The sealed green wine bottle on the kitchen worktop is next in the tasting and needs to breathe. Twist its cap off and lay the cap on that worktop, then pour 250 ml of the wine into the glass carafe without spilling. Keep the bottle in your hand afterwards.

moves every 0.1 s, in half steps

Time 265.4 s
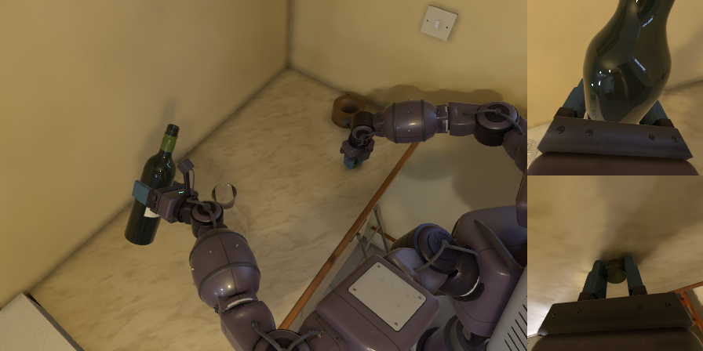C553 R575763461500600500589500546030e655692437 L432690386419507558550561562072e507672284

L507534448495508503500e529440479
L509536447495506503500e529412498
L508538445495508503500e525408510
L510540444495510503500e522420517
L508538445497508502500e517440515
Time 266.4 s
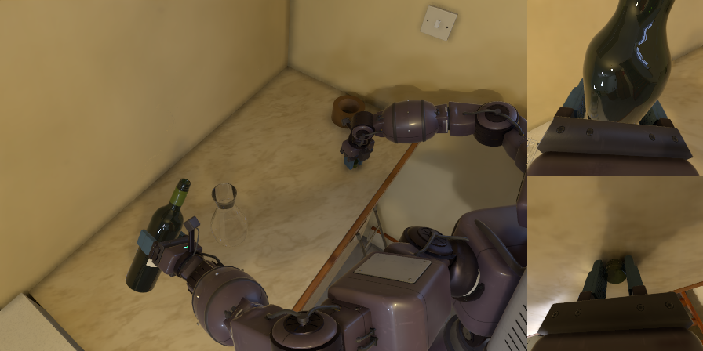C553 R575763461500600500589500546030e655692436 L435706364426507567555564554072e516648284

hold
hold
R502508499500500500532 L503498501496500505500e496492509
L504502502494500509500e494486520
L505510508489500512500e486478535
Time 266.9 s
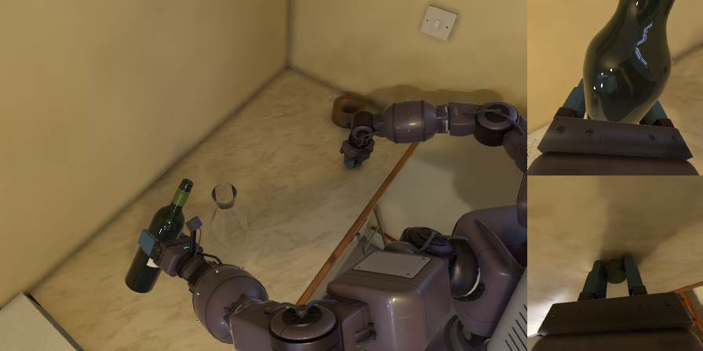C553 R575763461500600500589500546030e655692436 L436706364426507567553566552072e515646286

L508514512485500517500e482476547
L511518514481500522500e480478551
L513520513477500524500e480488543
R503494501 L513520513476500522500
R501484502 L509518511476502522500
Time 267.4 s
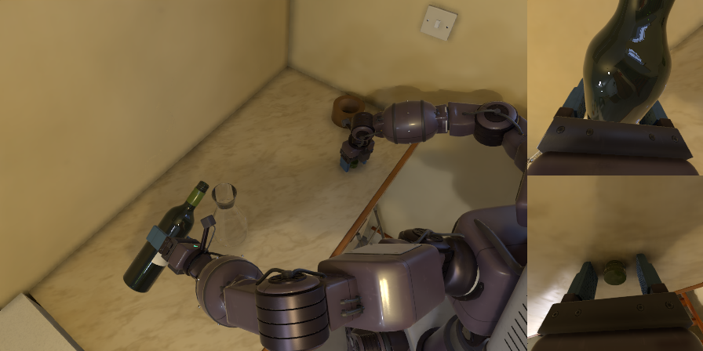C553 R575764461500600500589500546062e655692437 L438712368425505566540582540072e510642297

R500466500 L508514509480502520500
R502450499 L507512507485500517500
R502432499 L508508505489500512500
R500420500 L507504503494500509500
R501416502 L503500501496500505500
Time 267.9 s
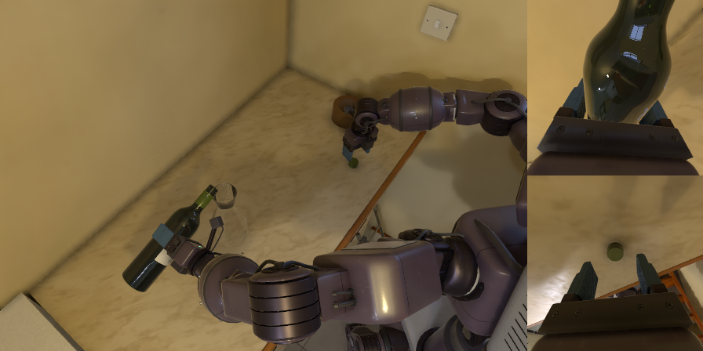C553 R575748461500600500589500546062e657683438 L440715369425503566529591529072e508643300

R502426499
R502446499
R500464500
R500484500
R501494502
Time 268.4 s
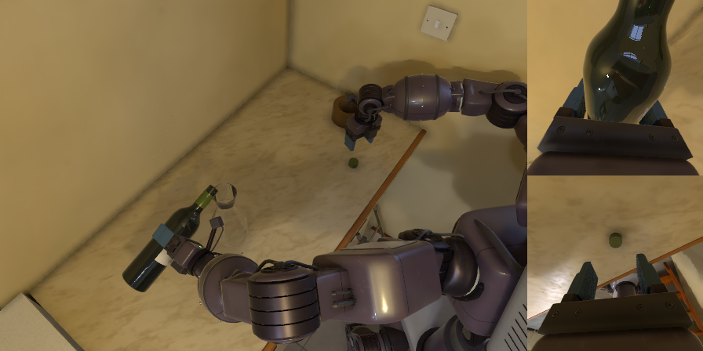C553 R575737461500600500589500546062e658676438 L439715369425504565530591529072e507643301

hold
hold
hold
L502496499498500504500
hold
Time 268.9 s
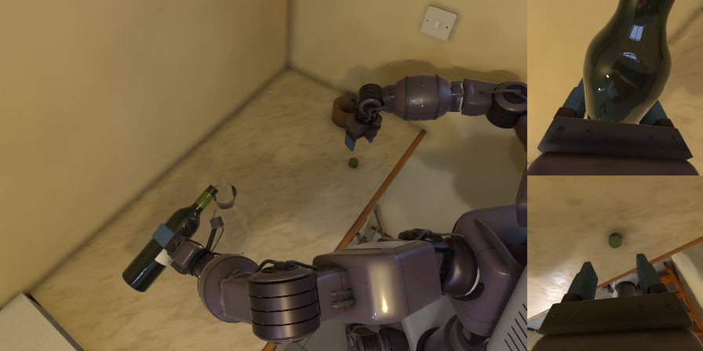C553 R575737461500600500589500546062e658676438 L440715369424503565529591528072e508643301

R500502500
hold
hold
L501496502
hold
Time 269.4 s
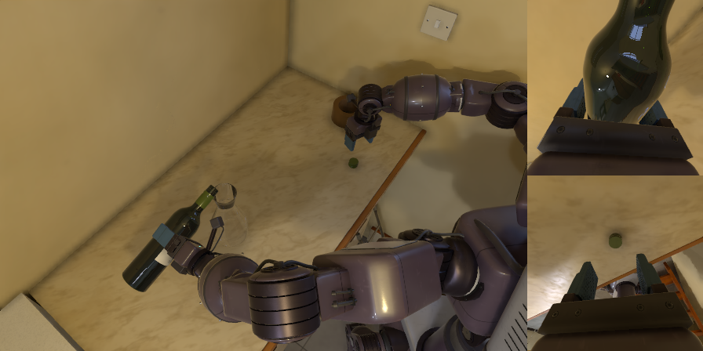C553 R575737461500600500589500546062e658677438 L440715370425503565529591528072e507643301

L500492500494500506500
L498482497487500513500
L500474496481500519500
L500472496480500520500
L501474497481500519500
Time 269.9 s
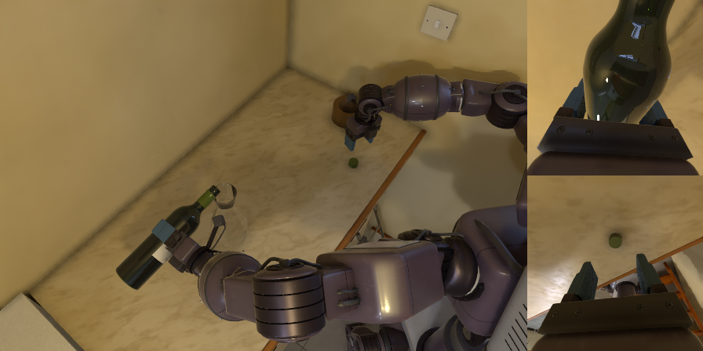C553 R575737461500600500589500546062e658677438 L439711369424503565518597517072e509641301

L500474500483500518500
L503480501486500516500
L504484502490502514500
L503488501492502510500
L500488500493500507500
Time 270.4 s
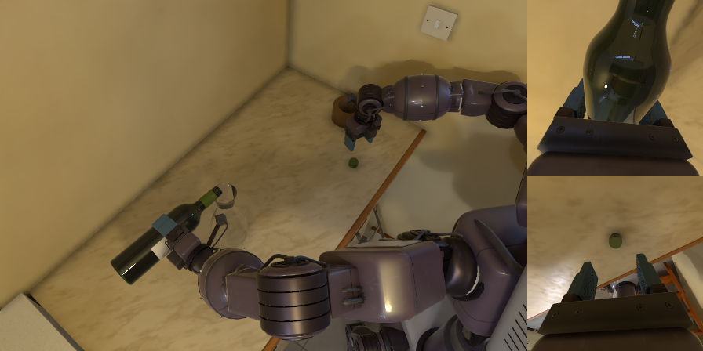C553 R575737461500600500589500546062e658677438 L439707369424501565507599507072e511638301

L502488499
L502490499496500505500
hold
L499496498498500504500
hold
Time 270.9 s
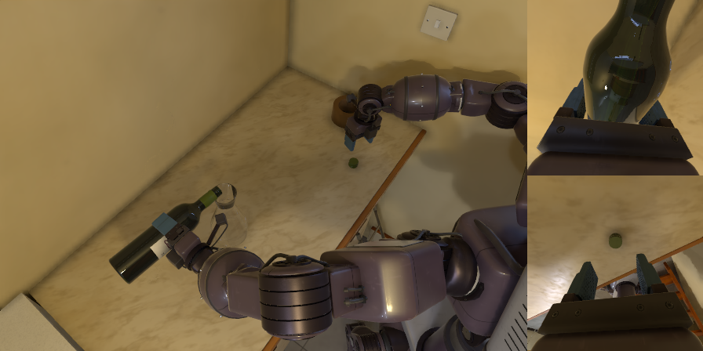C553 R575737461500600500589500546062e658677438 L439706369424501565505600505072e511638300

L502494499
L502494499
L500494500497500502500
L500494500
hold
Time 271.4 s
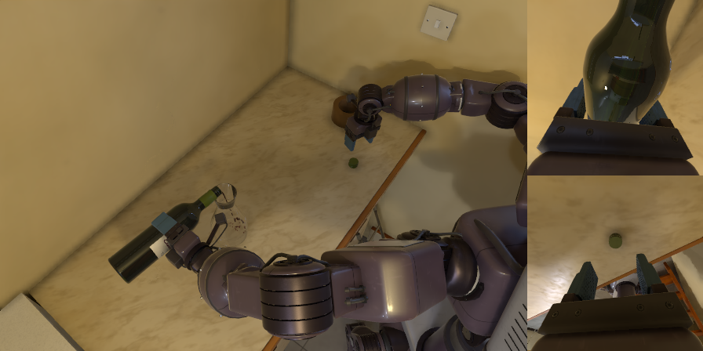C553 R575737461500600500589500546062e658677438 L439706369424501565505600504072e512637300

L502496499499500503500
hold
hold
hold
hold
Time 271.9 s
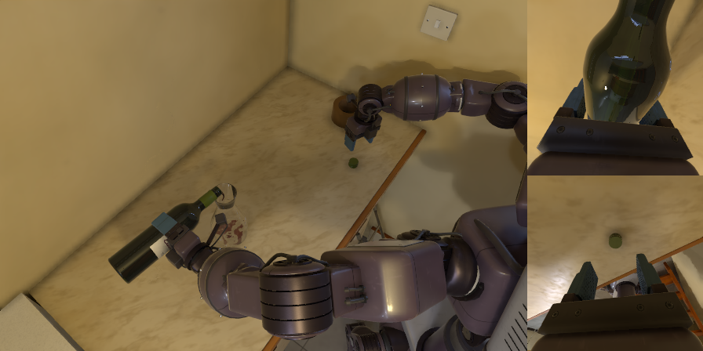C553 R575737461500600500589500546062e658677438 L439706369424501565504600504072e512637300

hold
hold
hold
L502494499
L503492501496500505500
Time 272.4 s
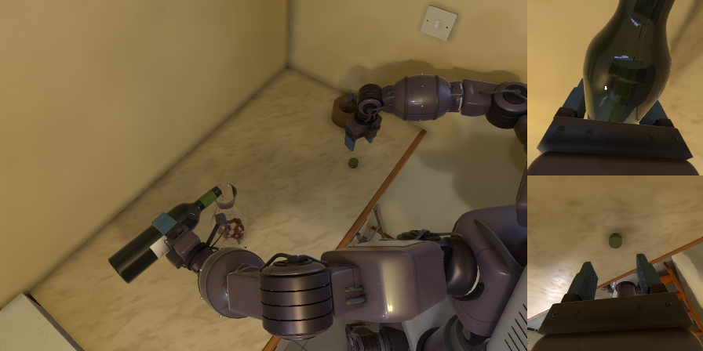C553 R575737461500600500589500546062e658677438 L439706369424500565504600504072e512637300

L502490499
L500490500496500505500
hold
L502494499497500502500
L502494499
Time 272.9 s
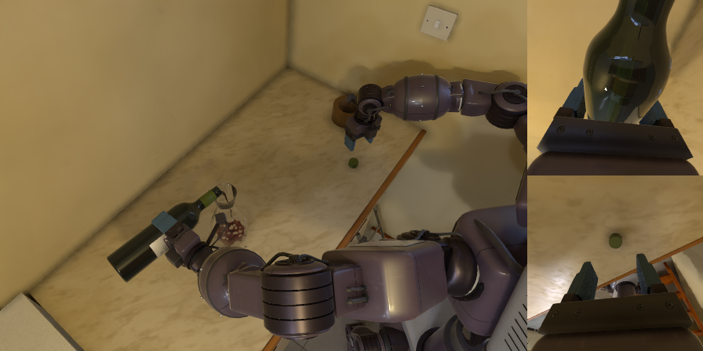C553 R575737461500600500589500546062e658677438 L439705369424501565502600501072e512637300

hold
L501494502499500503500
hold
hold
L502496499
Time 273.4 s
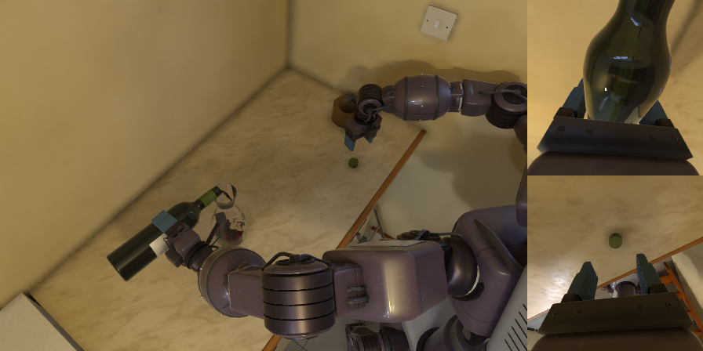C553 R575737461500600500589500546062e658677438 L439704369424500565501600501072e512636300

hold
hold
hold
hold
L502496499
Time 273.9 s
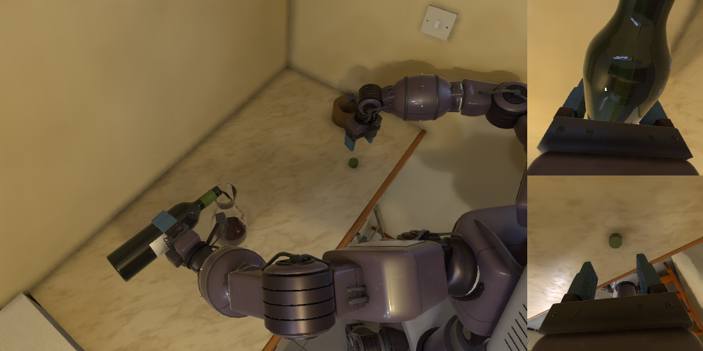C553 R575737461500600500589500546062e658677438 L439704369424500565501600501072e512636300

hold
hold
hold
hold
hold
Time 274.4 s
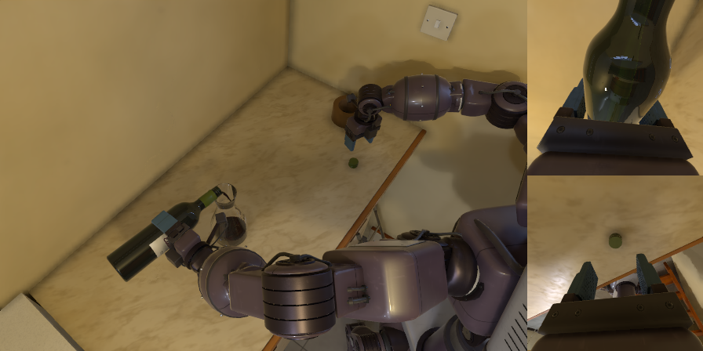C553 R575737461500600500589500546062e658677438 L439704369424500565501600501072e512636300

hold
hold
L501494497497500502500
L498492497
hold
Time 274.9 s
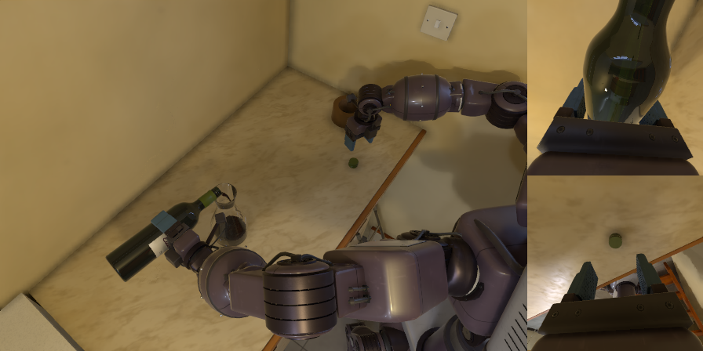C553 R575737461500600500589500546062e658677438 L439704368424501565501600500072e513636300

L499494498499500503500
L502496499
L502496499
hold
L500496500498500501500
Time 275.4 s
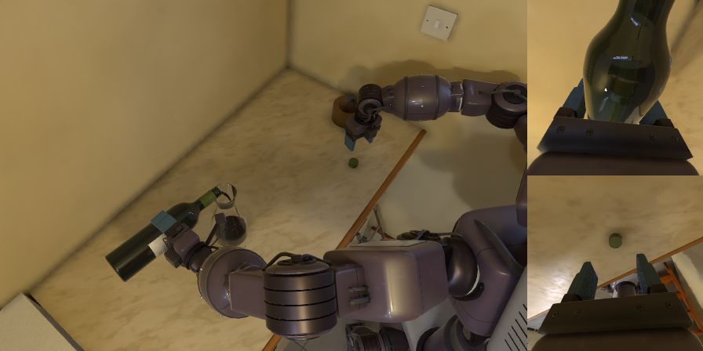C553 R575737461500600500589500546062e658677438 L439704368424500565500600500072e513636300

L500496500
L502494499
L502494499499500503500
hold
hold
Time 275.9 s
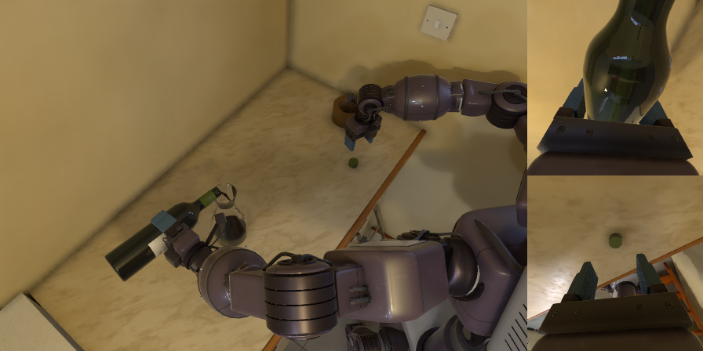C553 R575737461500600500589500546062e658677438 L439703368424500565499600499072e513636300

L500496500498500501500
hold
L502494499
hold
hold
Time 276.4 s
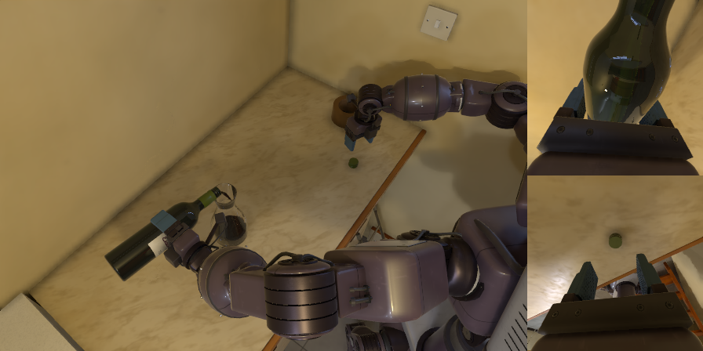C553 R575737461500600500589500546062e658677438 L439703368424500565499600499072e513636300

hold
hold
hold
L502496499498500504500
hold
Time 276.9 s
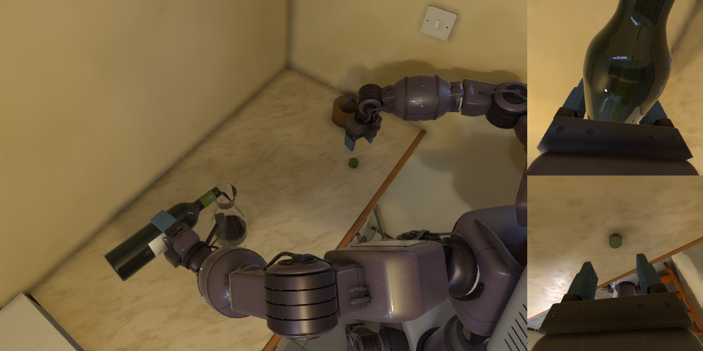C553 R575737461500600500589500546062e658677438 L439703368424500565498600499072e513636300

L500496500498500501500
hold
L502494499
hold
hold
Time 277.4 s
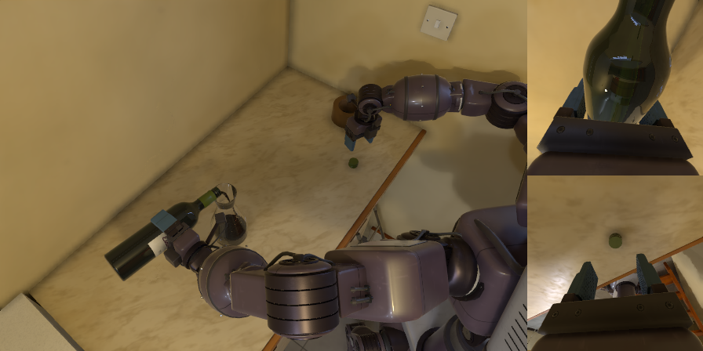C553 R575737461500600500589500546062e658677438 L439703368424500565498600498072e513635300

L501496502499500503500
hold
L500496500498500501500
L502496499498500501500
hold
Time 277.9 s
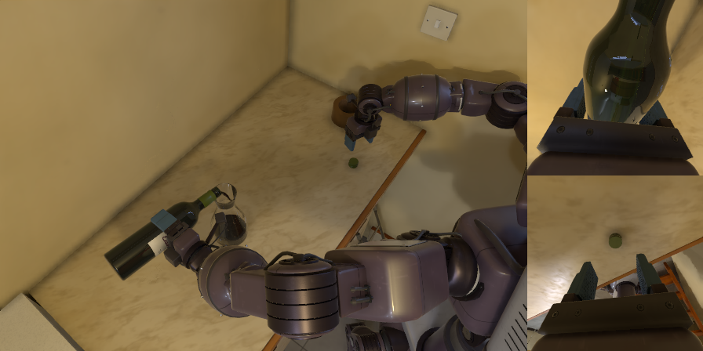C553 R575737461500600500589500546062e658677438 L439702368424500565498600498072e513635300

hold
L500496500
hold
hold
hold
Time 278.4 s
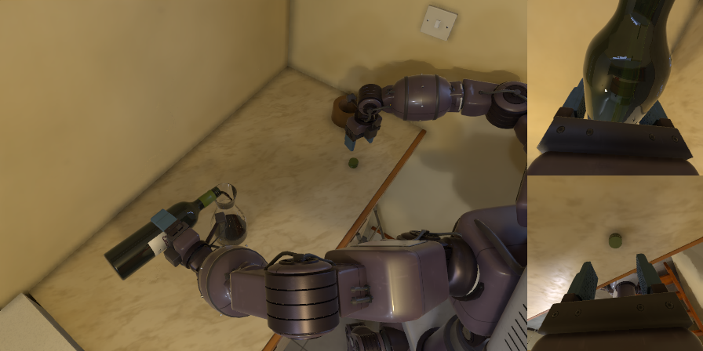C553 R575737461500600500589500546062e658677438 L439702368424500565498600498072e513635300

hold
hold
hold
hold
L502496499498500501500
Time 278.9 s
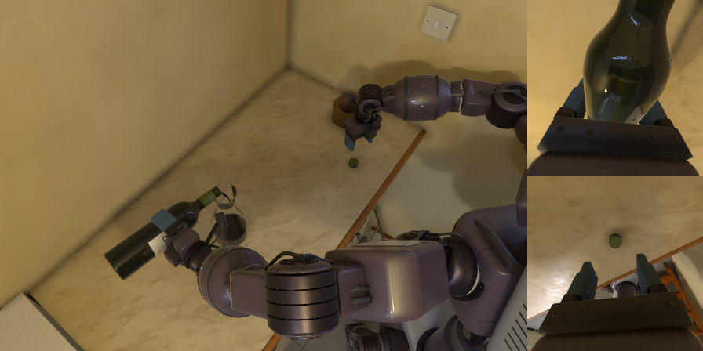C553 R575737461500600500589500546062e658677438 L439702368424500565498600498072e514635300

L502494499497500502500
hold
L501494502499500503500
hold
hold
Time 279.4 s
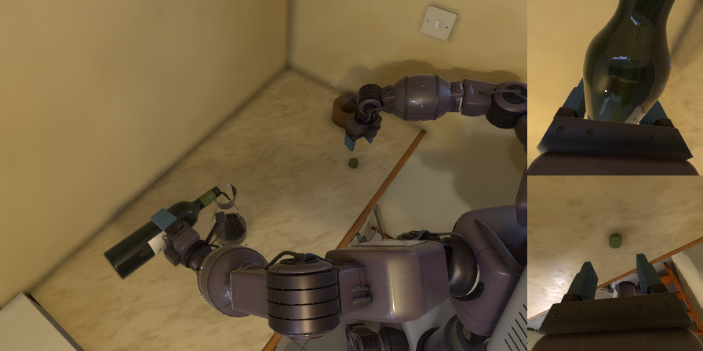C553 R575737461500600500589500546062e658677438 L439702368424500565497600497072e514635300

L502496499498500501500
hold
hold
L500496500
hold
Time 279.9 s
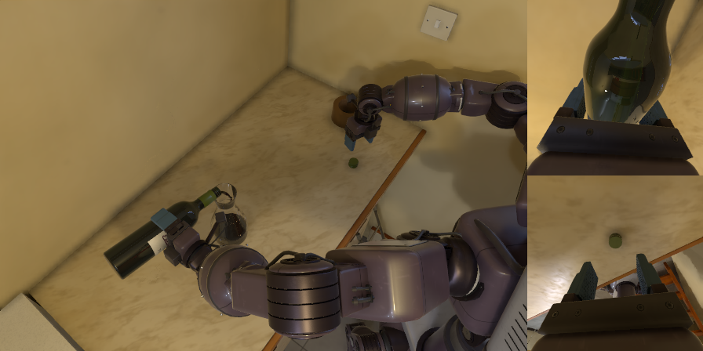C553 R575737461500600500589500546062e658677438 L439701368424500565497600496072e514635300

L502496499499500503500
L502496499
hold
L500496500498500501500
hold
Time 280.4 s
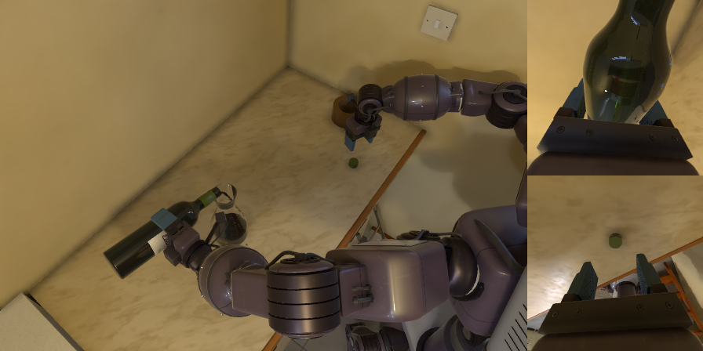C553 R575737461500600500589500546062e658677438 L439701368424500565496600496072e514635300

hold
hold
L500496500498500501500
L503496501
L503500501502500499500
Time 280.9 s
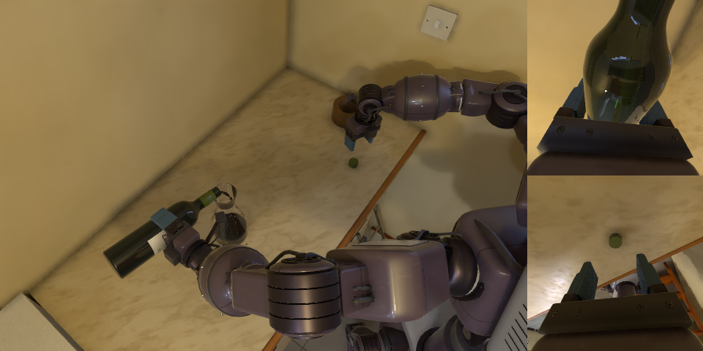C553 R575737461500600500589500546062e658677438 L439701368424500565496600495072e514634300

L504508502505500497500
L505516504509500492500
L505520504511500488500
L504522502515500486500
L502524499516500485500
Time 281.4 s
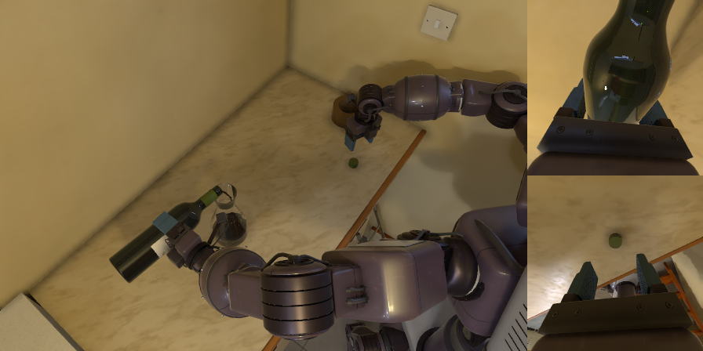C553 R575737461500600500589500546062e658677438 L440706369424501565504600504072e512637300

L500526500515500483500
L501526502514500484500
L504522502513500487500
L506516501511500491500
L503506501
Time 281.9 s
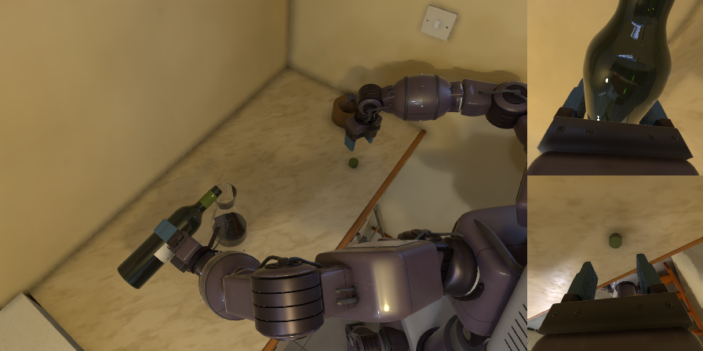C553 R575737461500600500589500546062e658677438 L440712369424502565518597518072e509641301

hold
hold
L500498500498500501500
hold
hold
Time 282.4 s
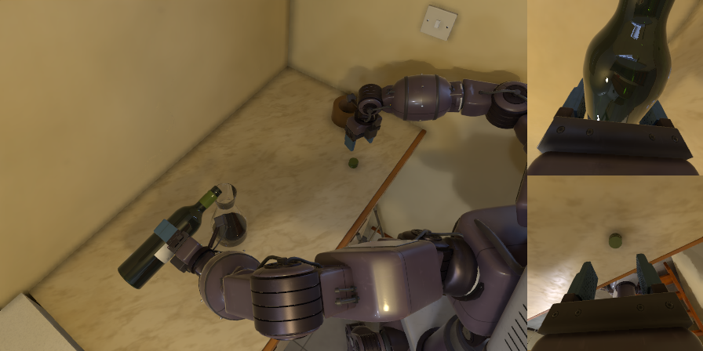C553 R575737461500600500589500546062e658677438 L440713370424502565519597518072e508641301

hold
L502496499
hold
hold
hold
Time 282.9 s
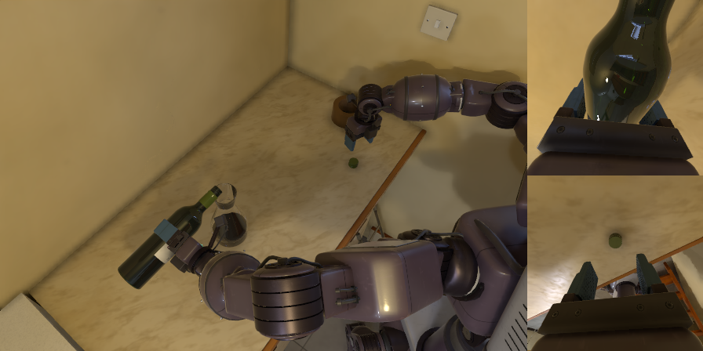C553 R575737461500600500589500546062e658677438 L440713370424502565519597518072e509641301

hold
hold
hold
hold
hold
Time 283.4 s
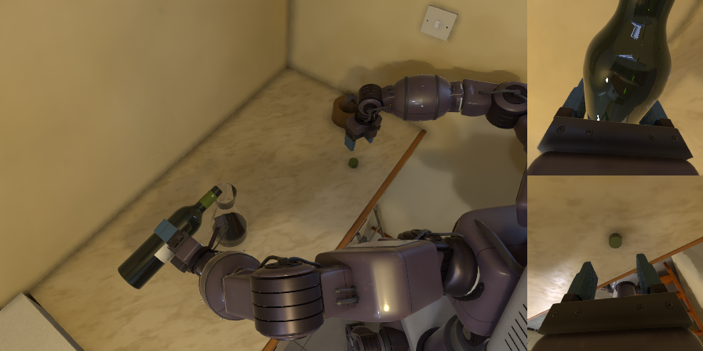C553 R575737461500600500589500546062e658677438 L440713370424502565519597518072e509641301

hold
hold
hold
hold
hold
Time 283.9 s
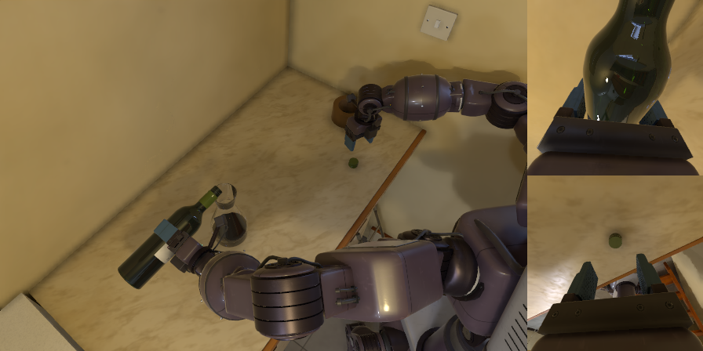C553 R575737461500600500589500546062e658677438 L440713369424502565519597518072e509641301

hold
hold
hold
hold
hold
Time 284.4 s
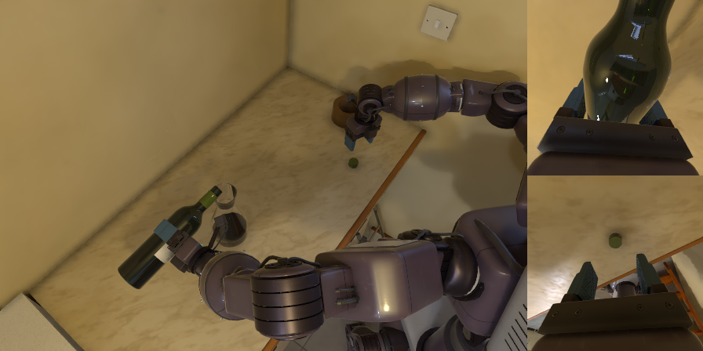C553 R575737461500600500589500546062e658677438 L440713369424502565519597518072e509641301

hold
hold
L499490498494500506500
L499484498490500511500
L498476497487500513500
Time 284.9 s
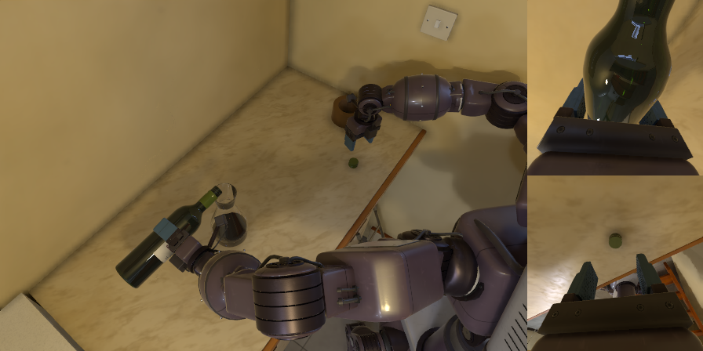C553 R575737461500600500589500546062e658677438 L440711369424502565514598514072e509640301

L499472498485500517500
L499468498483500518500
L502468499483500518500
L503470501485500517500
L501476502487500513500
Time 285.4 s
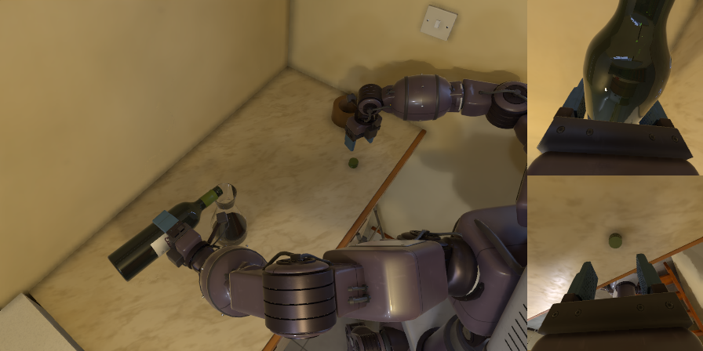C553 R575737461500600500589500546062e658677438 L440704369424500565500600500072e513636300

L498480501492500510500
L498484497493500507500
L497488495496500505500
L498492497498500504500
L499496498
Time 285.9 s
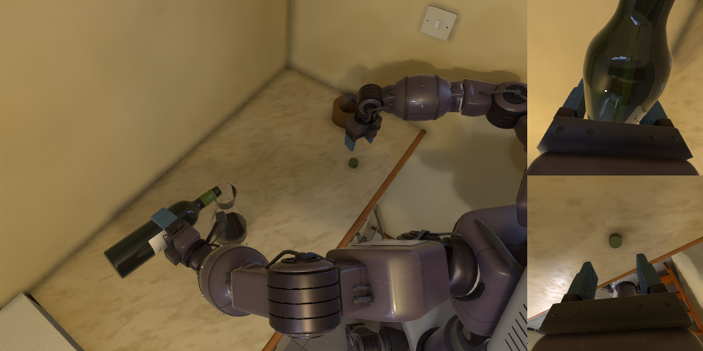C553 R575737461500600500589500546062e658677438 L439701369424499565495600496072e514635300

hold
L502496499
L502496499
L503502501502500499500
L502508503504500495500
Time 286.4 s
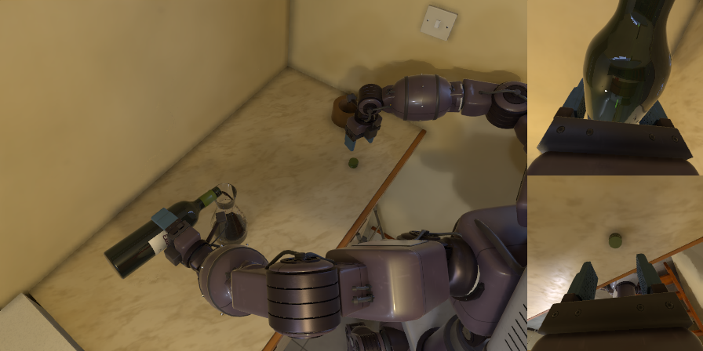C553 R575737461500600500589500546062e658677438 L439702369424499565496600497072e514635300

L504516502508500490500
L504520502511500488500
L503524501513500487500
L501524502515500486500
L503524501516500485500
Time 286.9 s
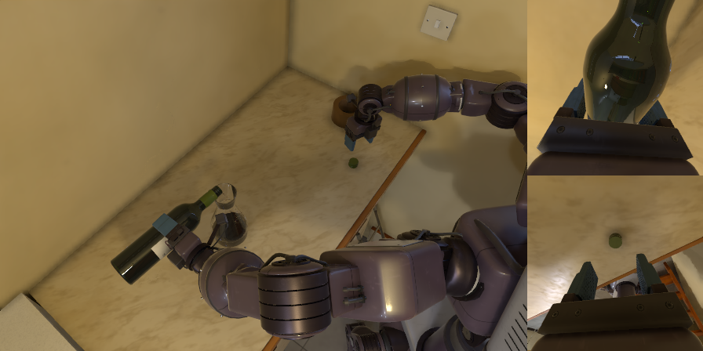C553 R575737461500600500589500546062e658677438 L440707369424501565507599507072e511638301

L503524501516500485500
L504520502513500487500
L503516501508500490500
L503508501
L502500499500500500500
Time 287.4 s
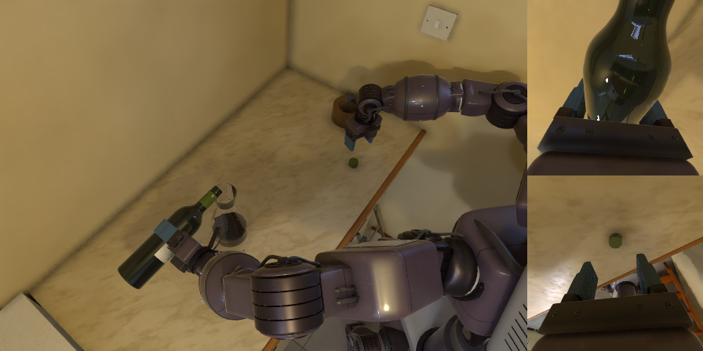C553 R575737461500600500589500546062e658677438 L440713370424502565518597518072e509641301

hold
L500496500
hold
hold
hold
